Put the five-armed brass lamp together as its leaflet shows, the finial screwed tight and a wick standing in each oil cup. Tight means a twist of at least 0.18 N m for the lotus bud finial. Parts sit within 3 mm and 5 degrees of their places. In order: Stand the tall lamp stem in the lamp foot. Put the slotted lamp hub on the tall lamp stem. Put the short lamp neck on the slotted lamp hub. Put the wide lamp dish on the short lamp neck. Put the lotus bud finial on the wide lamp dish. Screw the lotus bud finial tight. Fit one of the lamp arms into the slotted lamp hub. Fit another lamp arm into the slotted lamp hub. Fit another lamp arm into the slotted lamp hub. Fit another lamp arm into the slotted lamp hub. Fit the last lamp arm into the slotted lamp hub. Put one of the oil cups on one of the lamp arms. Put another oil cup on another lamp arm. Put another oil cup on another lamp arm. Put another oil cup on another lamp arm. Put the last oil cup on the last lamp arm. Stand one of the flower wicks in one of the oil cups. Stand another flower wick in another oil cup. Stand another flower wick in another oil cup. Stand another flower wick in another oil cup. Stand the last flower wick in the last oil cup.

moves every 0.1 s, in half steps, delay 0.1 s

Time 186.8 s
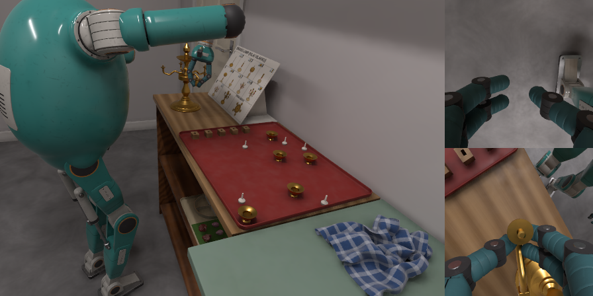C529 R477586534484597480402487514003t500490645i512509647m488509646e505521473 L348727567500600500570500428020t500519646i512482647m488482647e325599583

R424478570499522501500e464490576
R445490558497518503500e468498562
R467496540499510501500
R484498521500504500500
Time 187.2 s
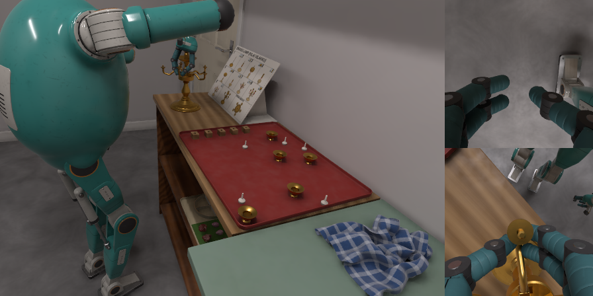C529 R461581548481596481406487530003t500490645i512509647m488509646e497519489 L348727567500600500570500428020t500519646i512482647m488482647e325599583

hold
hold
hold
R503504506499500499500
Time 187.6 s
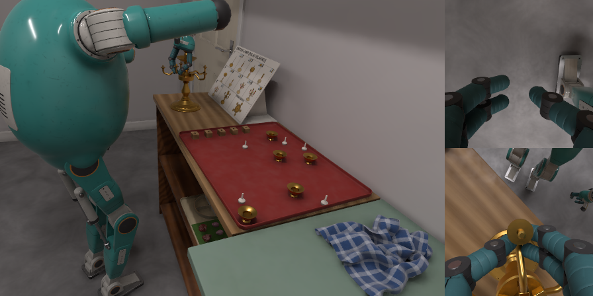C529 R459581551480596481406487532003t500490645i512509647m488509646e496519491 L348727567500600500570500428020t500519646i512482647m488482647e325599582

R504508513496500498500
R504508510 L500500500
R503508503
R501506499
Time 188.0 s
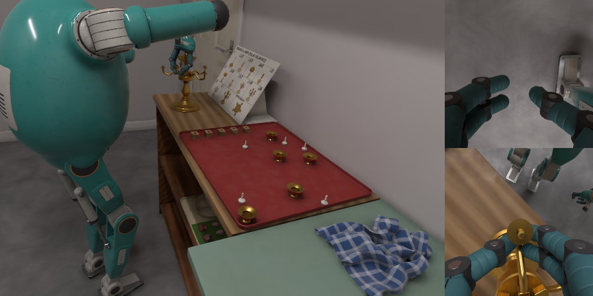C529 R459582553481596479406488532003t500490645i512509647m488509646e494520493 L348727567500600500570500428020t500519646i512482647m488482647e325599582

R501504499
R503502500
R503502500
R503504500501500499500
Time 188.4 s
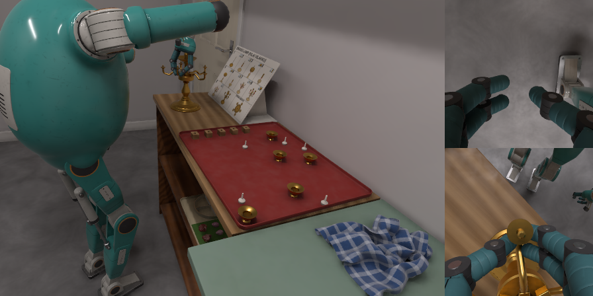C529 R460583552481596480406488532003t500490645i512509647m488509646e494520493 L348727567500600500570500428020t500519646i512482647m488482647e325599582

R500506500503500500500
R497508500503500500500
R497508500
R500506500501500499500
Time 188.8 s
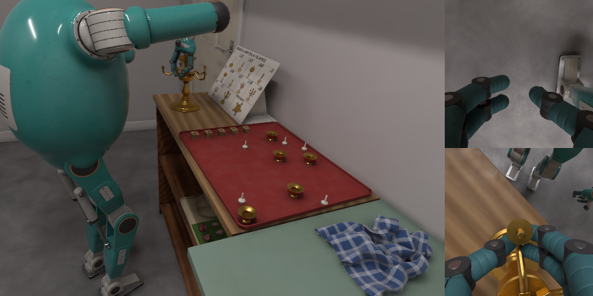C529 R459584552481596481406488532003t500490645i512509647m488509646e495521493 L348727567500600500570500428020t500519646i512482647m488482647e325599582

R500502500
hold
hold
R499504501499498501500
R499510501496498501500
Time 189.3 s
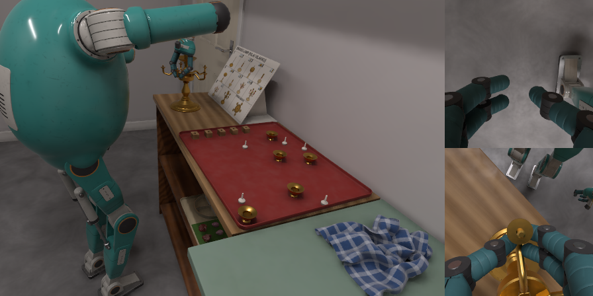C529 R459585552482597482406488532003t500490645i512509647m488509646e495521493 L348727567500600500570500428020t500519646i512482647m488482647e325599582

R499512501
R500508500
R500508500
R500508500t500512495i500490496m500491496
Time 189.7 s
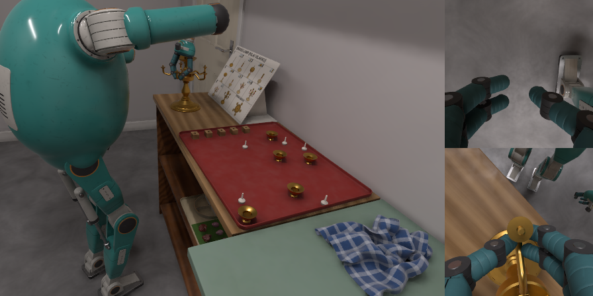C529 R459587552481596480406488531003t500490645i512509647m488509646e495523494 L348727567500600500570500428020t500519646i512482647m488482647e325599582

Rt500504499i500496499m500497499
Rt500499500i500501500m500501500
Rt500498500i500502500m500502500
Rt500497499i500503499m500503499
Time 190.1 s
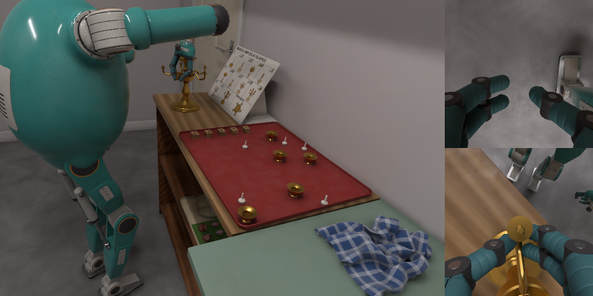C529 R459588552481596480406488531005t500488646i512510648m488510646e495523494 L348727567500600500570500428020t500519646i512482647m488482647e325599582

Rt500496500i500504500m500504500
Rt500491500i500510500m500510501
Ri500509500m500508501
Ri500506499
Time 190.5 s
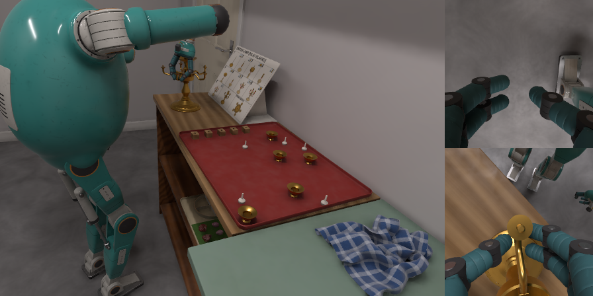C529 R459588552481596480406488531015t500483646i512515647m488515646e495523494 L348727567500600500570500428020t500519646i512482647m488482647e325599582

R500502500
hold
hold
hold
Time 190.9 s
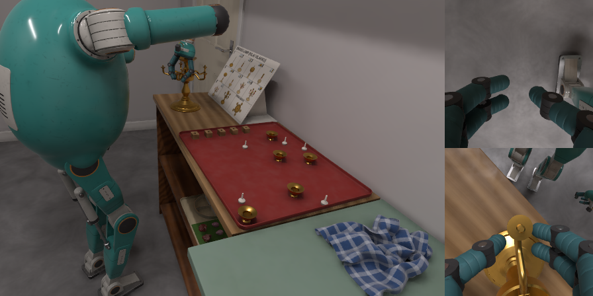C529 R459588552481596480406488531026t500478646i512521647m488521647e495523494 L348727567500600500570500428020t500519646i512482647m488482647e325599582

R500478500m500501500
R500452500t500499500i500501500
R500426500m500501500e494458497
R500414497500502500500i500501500m500501500e493450496
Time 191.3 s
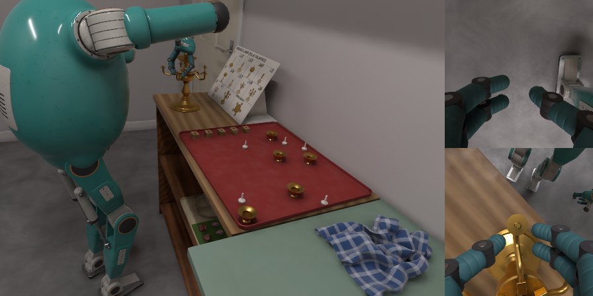C529 R459581552481596480406488531027t500477646i512521647m488521647e495521493 L348727567500600500570500428020t500519646i512482647m488482647e325599582

R503428489500506500500
R509456478500510500500t500499500i500501500m500502500
R518488452501518499500i500501500
R528510426501524499500t500498500i500502500m500502500
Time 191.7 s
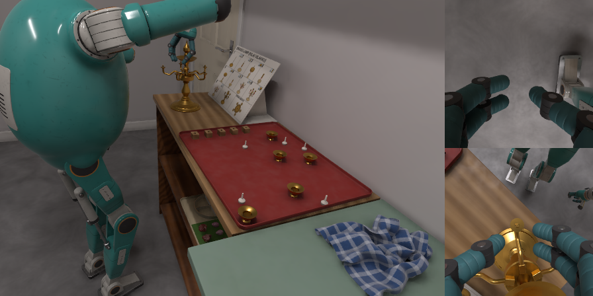C529 R460568549481596481408489537029t500477646i512522647m488523647e495513490 L348727567500600500570500428020t500519646i512482647m488482647e325599582

R536522405500530497500e545496393
R539526393502534496500t500497500i500503500m500502500e538494378
R539526391502536496500i500502500e530498369
R541526389502536496500t500498500i500502500m500502500e517500367
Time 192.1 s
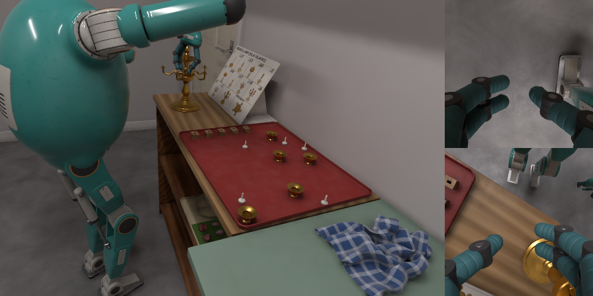C529 R468573527480597488419490558034t500474646i512525647m488525647e504512467 L348727567500600500570500428020t500519646i512482647m488482647e325599583

R541528389502536496500e504502366
R541526389502536496500t500498500i500502500m500502500e489500364
R541526392499536496500e477500367
R541526392499536496500t500498500i500503500m500503500e463496372
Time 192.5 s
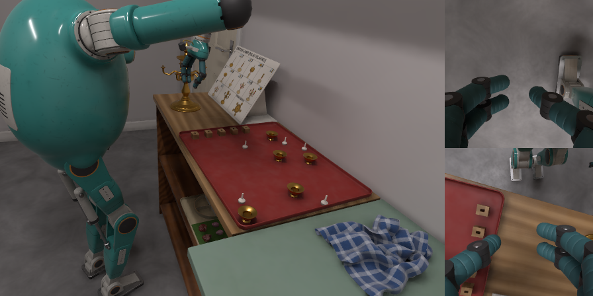C529 R477579503481598496438491578038t500472646i512527647m488527647e505512436 L348726567500600500570500428020t500519646i512482647m488482647e325599583

R541528389499534496500i500502500m500502500
R541526389500534494500t500498500i500502500m500502500
R541528389500536494500
R541526392497536494500t500497500i500502500m500502500
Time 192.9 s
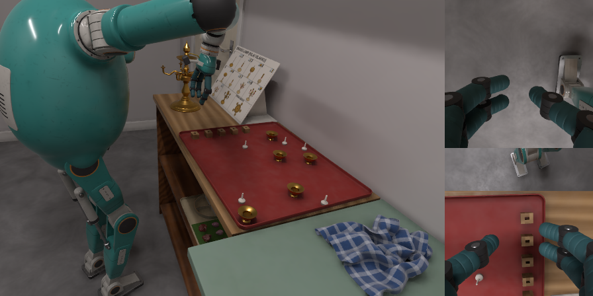C529 R486585479484599501461492592042t500470646i512529647m488529647e495511408 L348727567500600500570500428020t500519646i512482647m488482647e325599582

R541526392497536494500
R541526389497536494500t500498500i500503500m500503500
R541526389497536494500i500502500
R541526392497534494500t500498500i500503500m500503500e426490455
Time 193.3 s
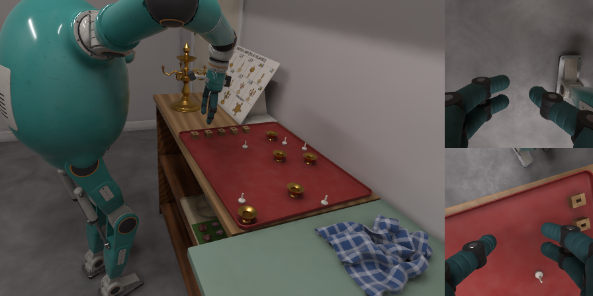C529 R495591454488599504488494599047t500468646i512531647m488531647e476508388 L348727567500600500570500428020t500519646i512482647m488482647e325599582

R541526392497536494500i500502500e434494463
R542526391497536494500t500497500i500502500m500502500
R541524389496536496500
R538526389496536496500t500497500i500502500m500502500
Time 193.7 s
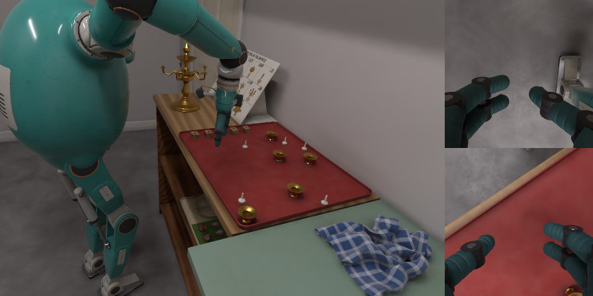C529 R504597430493600505515496599051t500465646i512533647m488534647e462506380 L348727567500600500570500428020t500519646i512482647m488482647e325598583

R539526391496536496500i500502500
R541526392496536496500t500498500i500503500m500503500e487504493
R541526392494536497500m500502500
R541526392494536497500t500498500i500502500m500502500
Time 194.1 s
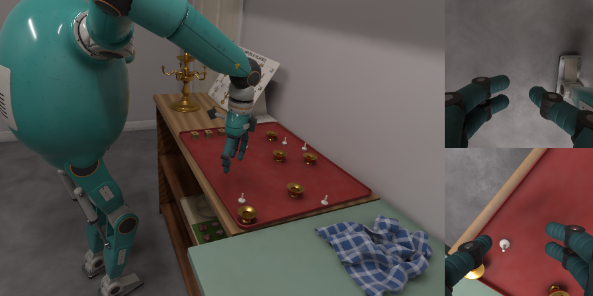C529 R513603406497600504542498591056t500463646i512536647m488536647e456505378 L348727567500600500570500428020t500519646i512482647m488482647e325599583

R538524398494532497500
R533522407496530496500i500502500m500502500
R524516430496524496500
R515510455496514498500i500501500
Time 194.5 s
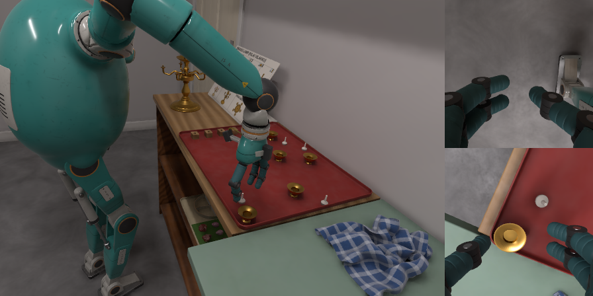C529 R521608384499600501563499578059t500462646i512537647m488537647e460506379 L348727567500600500570500428020t500519646i512482647m488482647e325599582

R508504479499506499500
hold
R500500500
hold
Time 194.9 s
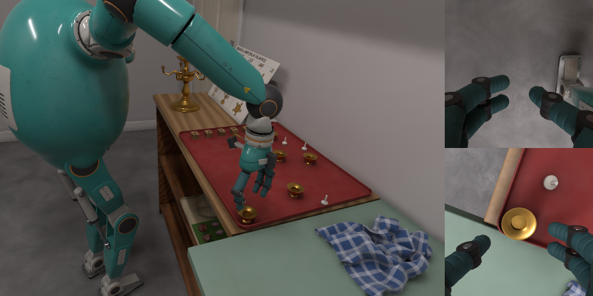C529 R523609380500600501566499575059t500461646i512538647m488538647e461507379 L348727567500600500570500428020t500519646i512482647m488482647e325599582

R500502503
R500514503499500501500
R497526503
R499534501
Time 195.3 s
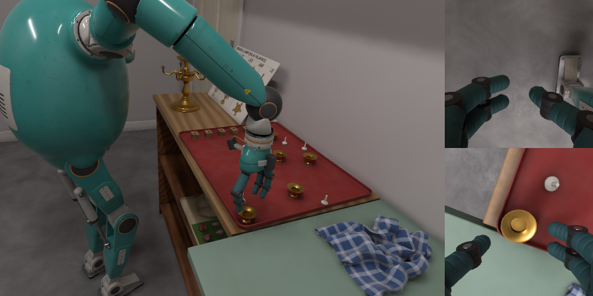C529 R522611380499600500566500575060t500461646i512538647m488538647e462507380 L348727567500600500570500428020t500519646i512482647m488482647e325599582

R499538501
R499536501
R500528500
R500516500
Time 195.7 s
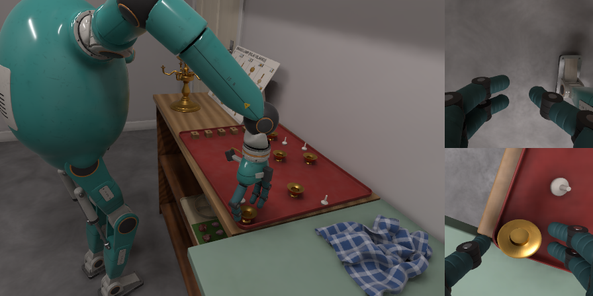C529 R522619381499600500566501575060t500461646i512538647m488538647e467509381 L348727567500600500570500428020t500519646i512482647m488482647e325599582

hold
R500500500
Rt500504500i500496500m500496500
Rt500512500i500488500m500488500
Rt500512500i500488500m500488500
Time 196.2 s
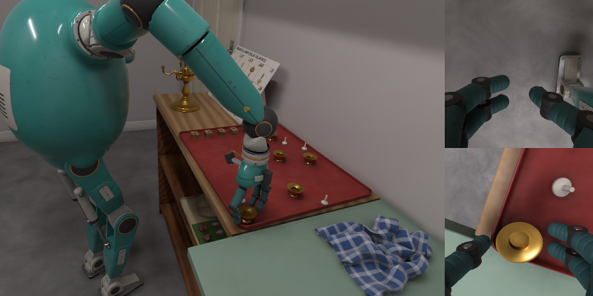C529 R522620381499600500566500575058t500462646i512537647m488537647e468510382 L348727567500600500570500428020t500519646i512482647m488482647e325599583

Rt500512500i500488500m500488500
Rt500504499i500498499m500498499
Rt500506498i500497499m500496499
R500498500t500507497m500495498
